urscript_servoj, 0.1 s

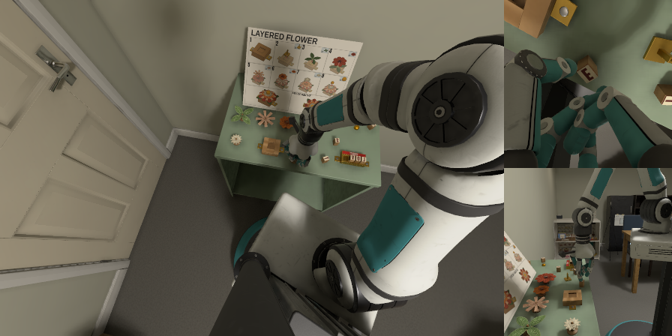R joints -38 20 132 0 28 130, 359 235 55, -1 -1 -100, -4 -100 1, 30, tips 0 -33 147, -20 7 93, 11 15 147, -11 15 147, 13 4 122. Torso joints 662. Base. Camera -11 217 781, 31 19 -93, 52 -85 0
servoj([-0.6655, 0.3510, 2.3071, -0.0029, 0.4902, 2.2745])
rq_move(207)
set_thumb([0.000, -0.033, 0.147])
set_index([-0.020, 0.007, 0.093])
set_middle([0.011, 0.015, 0.147])
set_ring([-0.011, 0.015, 0.147])
set_little([0.013, 0.004, 0.122])
set_torso([0.662])
set_base([0.000, 0.000, 0.0000])

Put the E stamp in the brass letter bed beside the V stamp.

servoj([-0.6514, 0.3718, 2.3065, 0.0114, 0.4619, 2.2466])
rq_move(206)
set_index([-0.020, 0.007, 0.094])
set_little([0.014, 0.005, 0.120])
